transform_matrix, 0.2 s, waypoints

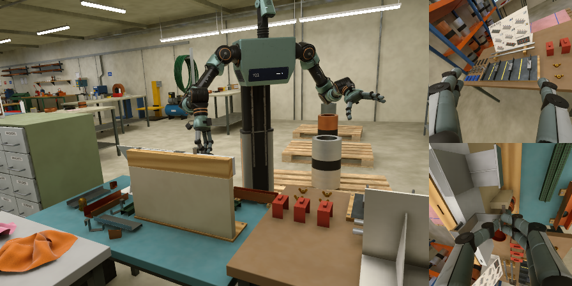R 528 -444 309, 33 -3 -94, -70 66 -27, 0, tips 0 -8 146, 12 9 146, -12 9 146. L 536 287 427, 91 -14 -39, -34 -78 -52, 126, tips 0 75 145, 12 -74 147, -12 -74 147. Base. Camera 1663 -601 614, -96 17 -23, 19 98 -6
right matrix: -0.628 -0.704 0.332 0.528 -0.753 0.658 -0.030 -0.444 -0.197 -0.268 -0.943 0.309; gripper: 0.000; thumb: 0.000 -0.008 0.146; index: 0.012 0.009 0.146; middle: -0.012 0.009 0.146
left matrix: 0.233 -0.343 0.910 0.536 -0.603 -0.785 -0.142 0.287 0.763 -0.516 -0.389 0.427; gripper: 0.126; thumb: 0.000 0.075 0.145; index: 0.012 -0.074 0.147; middle: -0.012 -0.074 0.147
base: 0.000 0.000 0.000

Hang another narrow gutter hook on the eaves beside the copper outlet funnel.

right matrix: -0.634 -0.698 0.334 0.528 -0.747 0.665 -0.029 -0.444 -0.202 -0.267 -0.942 0.305; thumb: 0.000 0.000 0.142; index: 0.012 0.005 0.145; middle: -0.012 0.005 0.145
left matrix: 0.232 -0.342 0.911 0.535 -0.605 -0.784 -0.141 0.286 0.762 -0.518 -0.389 0.426
